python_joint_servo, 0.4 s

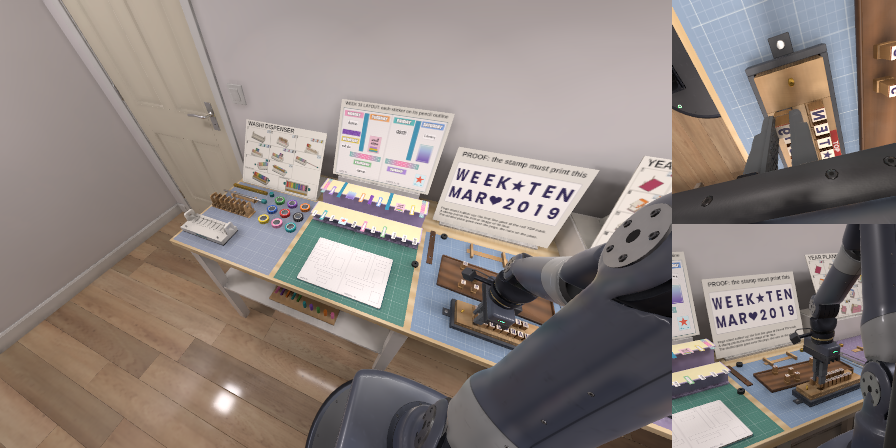R joints 18 26 112 0 42 73, 382 -105 62, 1 0 -100, 100 -3 1, 14. Torso joints 465. Base. Camera 16 181 686, 65 24 -72, 35 -94 0
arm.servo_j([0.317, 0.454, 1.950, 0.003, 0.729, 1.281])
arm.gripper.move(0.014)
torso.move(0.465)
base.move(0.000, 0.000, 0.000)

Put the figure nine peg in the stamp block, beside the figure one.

arm.servo_j([0.326, 0.483, 1.952, 0.003, 0.700, 1.268])
arm.gripper.move(0.000)
